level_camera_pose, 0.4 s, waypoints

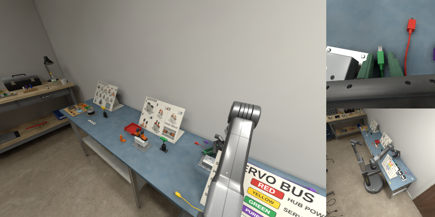R 321 738 629, -67 70 25, 35 0 94, 28. Base. Camera 755, 0 50 87, 100 0 0
R580685407433570525535500594028 B500500500

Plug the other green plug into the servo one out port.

R580684407433570525535500594000
